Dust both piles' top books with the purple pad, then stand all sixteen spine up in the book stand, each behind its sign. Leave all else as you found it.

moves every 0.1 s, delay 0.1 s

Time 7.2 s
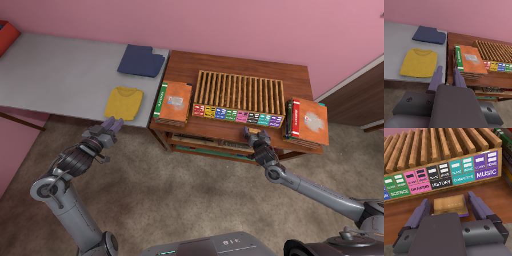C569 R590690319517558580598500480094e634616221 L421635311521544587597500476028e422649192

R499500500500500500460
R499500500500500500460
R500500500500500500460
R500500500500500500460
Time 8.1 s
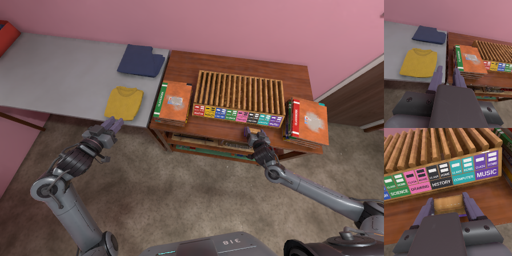C569 R589690319517558580598500480069e634616221 L421635311522544587597500476028e422649192

R489482503500499500500
R477481506500497500500
R461482509501495500500
R451485511501493500500e482522512
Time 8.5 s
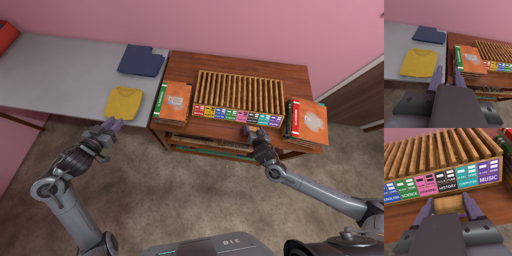C569 R586684320515558580598500481069e634615222 L421635311522544587597500476028e422649192

R447486513500493500500e478524516
R447485514500493500500
R447485513500493500500
R447486512500492500500
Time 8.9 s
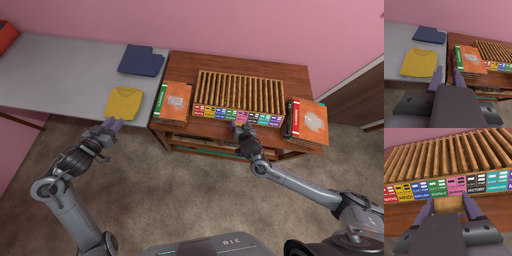C569 R562676326507558581600500492069e625626228 L421635311521544587597500476028e422649192

R447486512500492500500e470518521
R448486513500493500500e469516524
R448486513500493501500e467514524
R447486512500493501500
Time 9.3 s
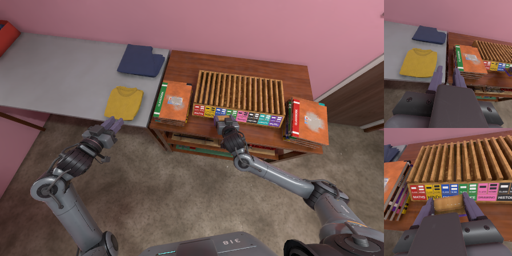C569 R541670331499558581600500502069e611635237 L421635311521544587597500476028e422649192

R447487512500493500500
R447488512500493500500
R446488513500492500500
R447490513500492500500
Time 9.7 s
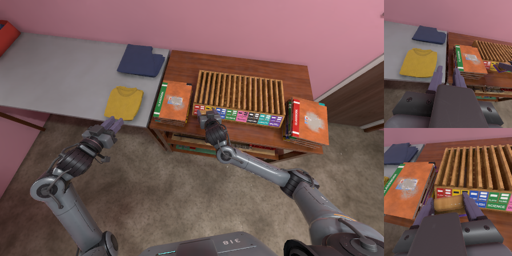C569 R515664337489558581599500514069e595639247 L421635311521544587597500476028e421649193

R447493512500493500500
R448496511500493500500e462500515
R457503509500494501500
R471509507500496501500
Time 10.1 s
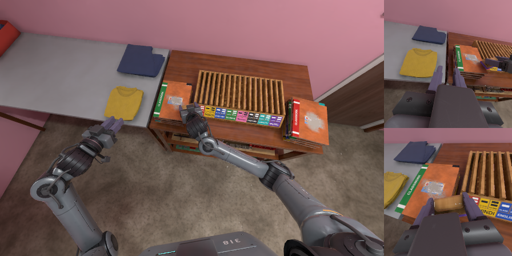C569 R494661342481558579597500523069e577641254 L421635311521544587597500476028e422649192

R486514503500498500500
R497514500
R501509499
hold
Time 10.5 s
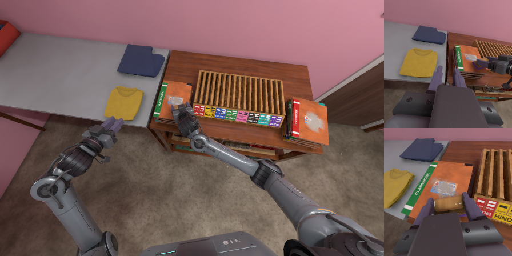C569 R483666345477558578596500528069e571641254 L421635311521544587597500476028e422649192

hold
R503503512
R505503525
R504503535
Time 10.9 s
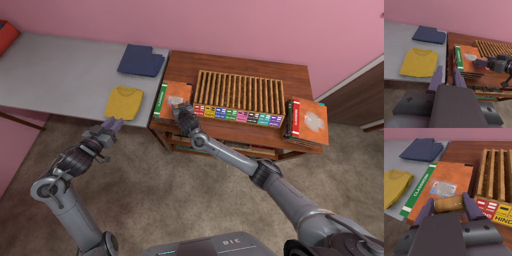C569 R483666348477558578596500529069e570641255 L421635311522544587597500476028e422649193

R500503538
R487503533
R474504525
R464504520
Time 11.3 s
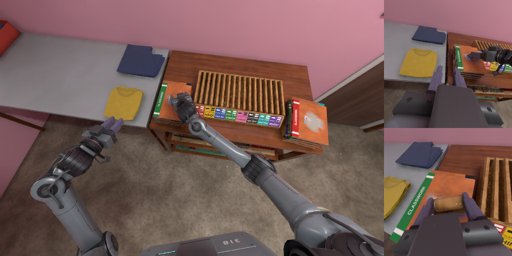C569 R481666361477558578596500529069e562639259 L421635311521544587597500476028e422649192

R461504516
R465503508
R472503498
R482504481e494500497
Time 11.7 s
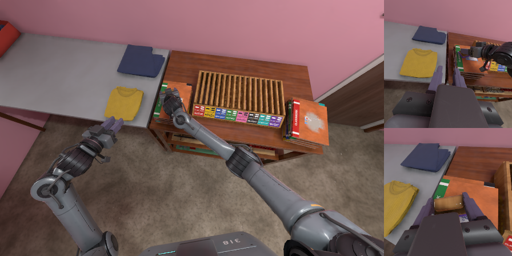C569 R464666368477558578596500528069e546632265 L421635311521544587597500476028e422649192

R492504466
R506504463
R519504467
R532504474
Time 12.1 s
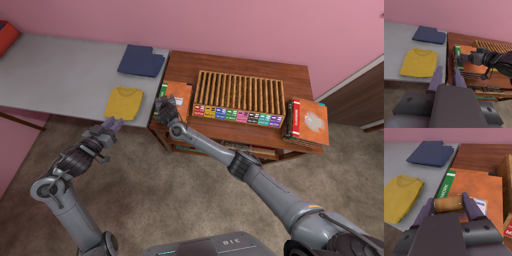C569 R463666355476558578596500529069e548634262 L421635311522544587597500476028e422649192

R540504480
R542504484
R539504490
R529504506
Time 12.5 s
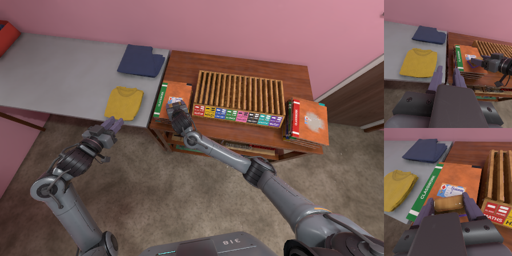C569 R478666347476558578596500529069e564640257 L421635311522544587597500476028e422649192

R519504522e507499502
R512504531500500500500
R510502532
R508495520
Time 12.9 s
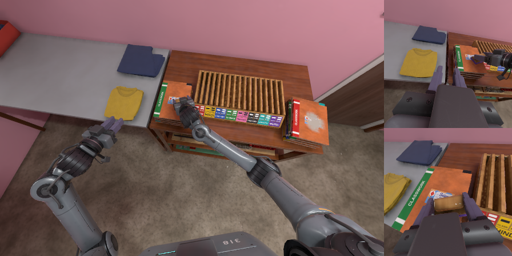C569 R485666357477558578596500529069e568640257 L421635311521544587597500476028e422649192

R508487507
R514484499500501500500
R524489496500502500500
R536495494500503500500
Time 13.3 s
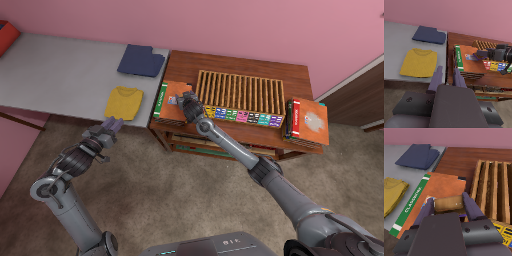C569 R490661359477558578596500528069e569640258 L421635311522544587597500476028e422649192

R543498492500504500500
R546498492500504500500
R544498492500504500500e531501483
R536498494500503500500
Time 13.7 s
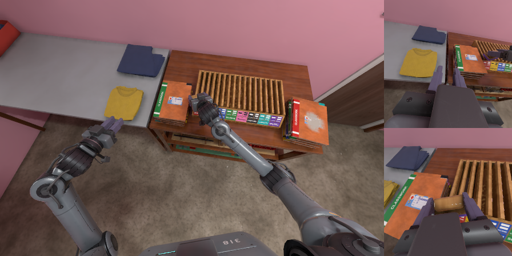C569 R509660356481558579597500523069e580642251 L421635311522544587597500476028e421649193

R526499496500502500500
R514500498
hold
hold
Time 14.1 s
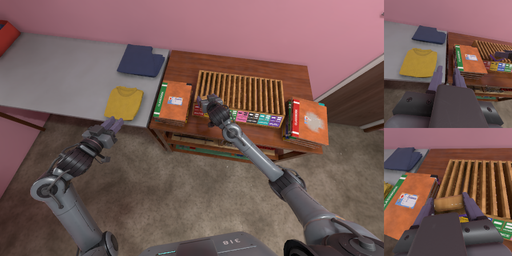C569 R518659354483558580598500520069e588642246 L421635311522544587597500476028e422649192

hold
hold
hold
B498497495
B492490481
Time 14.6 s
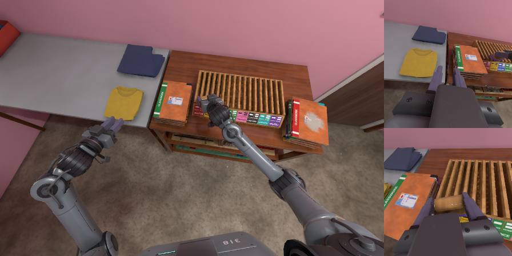C569 R518659354483558580598500520069e588642246 L421635311521544587597500476028e422649192

B486481465
B482477456
B484479461
B490488478
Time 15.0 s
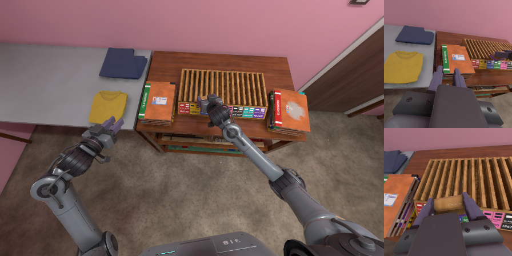C569 R518659354484558580598500520069e588642246 L421635311522544587597500476028e421649192

hold
hold
hold
hold
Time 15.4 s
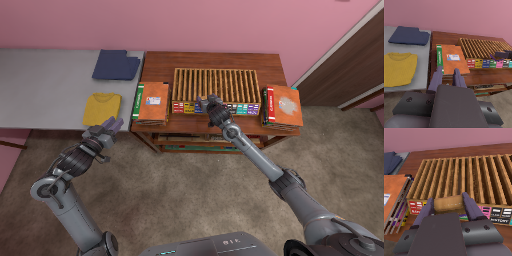C569 R518659354483558580598500520069e589642245 L421635311521544587597500476028e422649192

hold
hold
hold
hold
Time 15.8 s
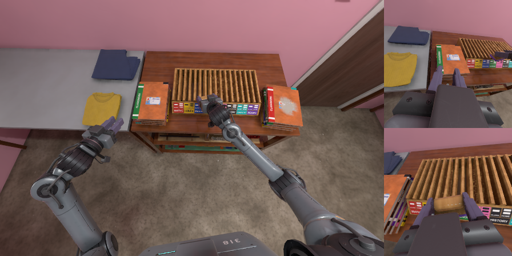C569 R518659354483558580598500520069e588642246 L421635311521544587597500476028e422649192

R503500500
R513500498500501500500
R527500496500503500500
R541500495500504500500
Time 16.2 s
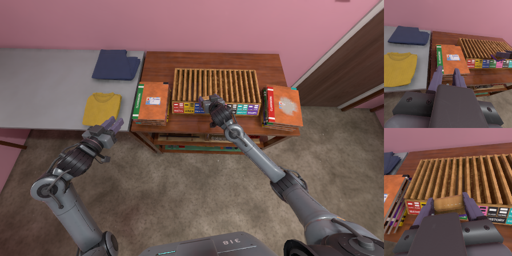C569 R522659354484558580598500519069e590642244 L421635311521544587597500476028e422649192

R550501494500505500500
R553501493500505500500
R554501493500505500500
R554501493500505500500e524493477
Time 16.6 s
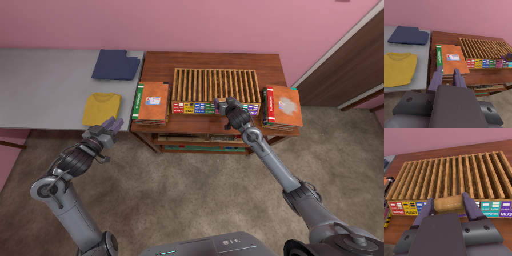C569 R544660351490558581599500512069e599642235 L421635311522544587597500476028e422649192

R554500494500505500500
R554500494500506500500
R554501493500506500500
R553501493500505500500
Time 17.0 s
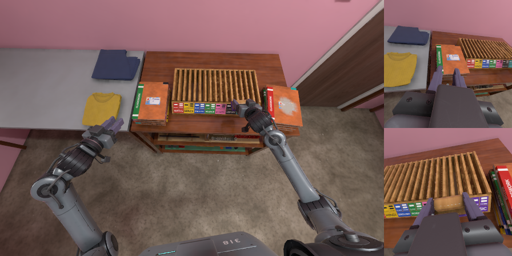C569 R568660348497558581600501504069e609639224 L421635311522544587597500476028e422649192

R554501493500505500500
R554501493500506499500e518488483
R554500493500506499500e518487485
R553500494500505500500e515488486
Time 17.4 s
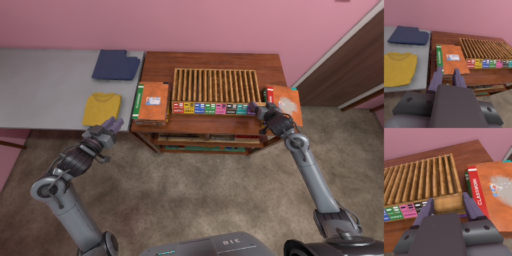C569 R592661345504558581600500496069e616635216 L421635311522544587597500476028e422649192

R554501493500505500500
R554501493500505500500
R551502493500505500500
R540506495500505500500
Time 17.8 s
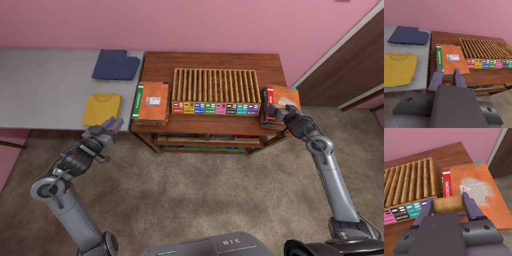C569 R616661342509558581599500488069e622630210 L421635311522544587597500476028e422649192

R527511496
R514513498
R504512499
R500507500
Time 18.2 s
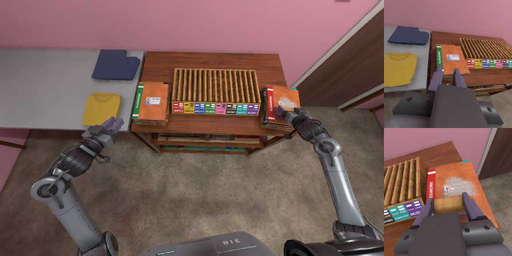C569 R626666340512558580599500485069e623628207 L421636311522544587597500476028e422649192

R499504500500501500500
hold
R499504500500500500500
R499504502
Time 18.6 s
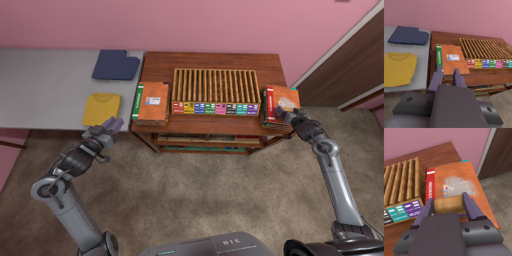C569 R626666340513558580599500484069e623629207 L421636311522544587597500476028e422649192

R501504512
R504504525
R506504537
R508504544
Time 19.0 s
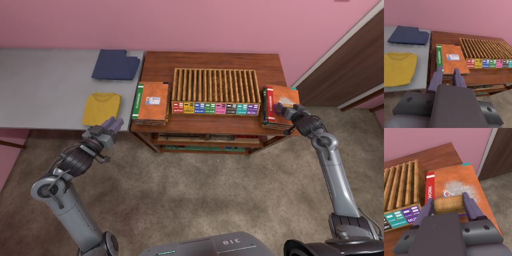C569 R627666346513558580599500484069e623629212 L421636311521544587597500476028e422649192

R509504545
R510504541
R513504525
R515504507
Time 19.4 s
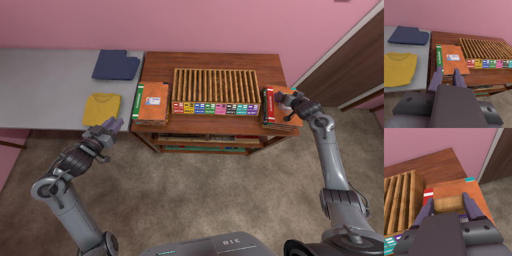C569 R632666366513558580599500484069e621629231 L421635311521544587597500476028e422649192

R511504485e509496487
R504504468
R496504457
R491504453
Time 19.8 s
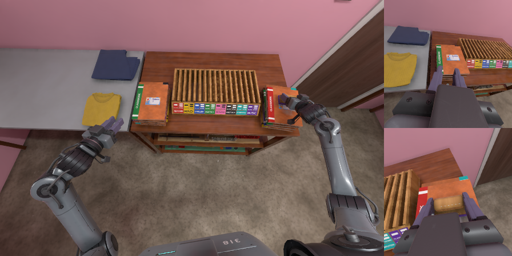C569 R636666358513557581599500484069e623627227 L421635311522544587597500476028e421649192

R490504453
R493504456
R503504468
R512504484
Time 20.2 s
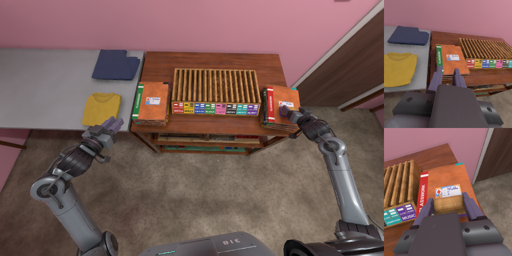C569 R633666340513557581599500484069e625627208 L421635311522544587597500476028e421649192

R514504506
R514504525
R511504538
R508504543
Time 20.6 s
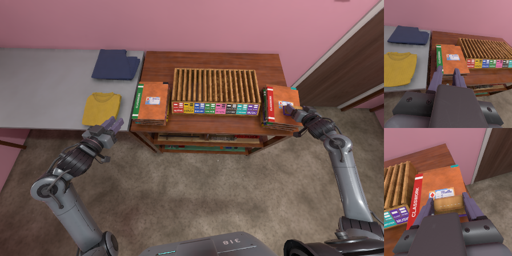C569 R639666343513558580599500484069e626626210 L421635311522544587597500476028e422649192

R509504542
R510504536
R511504516
R511504495
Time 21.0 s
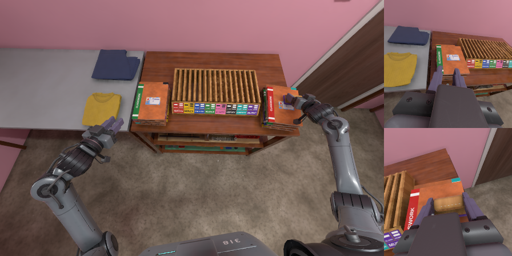C569 R643666360513558580599500484069e625625228 L421635311521544587597500476028e422649192

R506504473
R499504459
R493504453
R491504453e503497454
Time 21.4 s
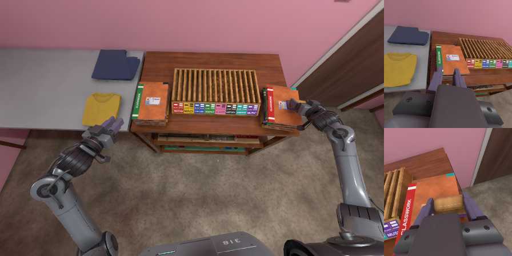C569 R646666349513557581599500484069e627625220 L421635311522544587597500476028e421649192

R492504457
R493503464
R493494478
R490486492
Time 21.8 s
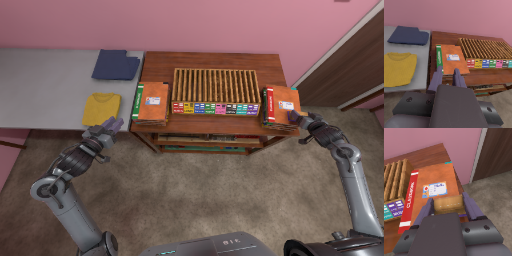C569 R643666333513558581599500484069e627624202 L421635311522544587597500476028e421649192

R479484501500499500500
R466492502
R454498501500499500500
R447500501500498500500e491509500
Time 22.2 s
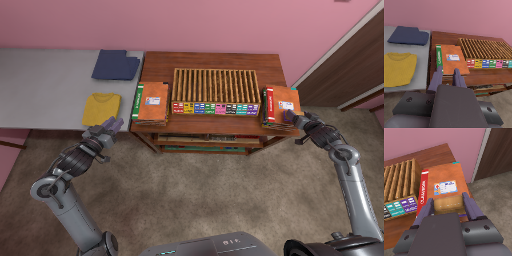C569 R632661332512558580599500485069e626624200 L421635311522544587597500476028e422649192

R446499502500498500500e491509502
R448499502500498500500e489512504
R447501501e487514505
R446503501501498501500e486514507
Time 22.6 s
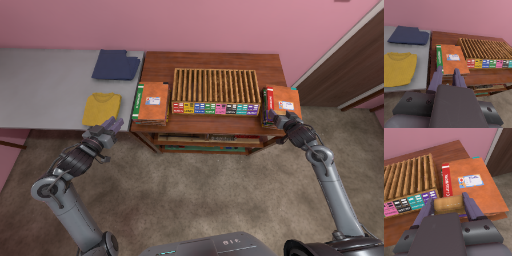C569 R608661333510558581599500488069e622629201 L421635311521544587597500476028e422649192

R446505501501498501500e485514509
R447508501500498500500e484514511
R449514502500498500500e483514513
R451520502e482513514
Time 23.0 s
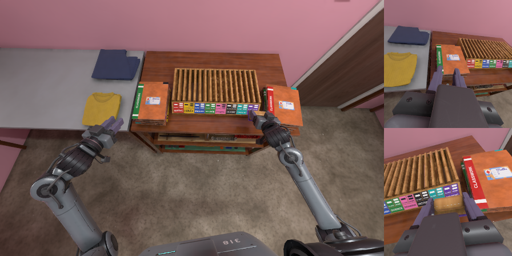C569 R584664334508558581600500490069e615635205 L421635311521544587597500476028e421649193

R458529501500499500500
R465537500500499500500
R471540500
R477538500500499500500
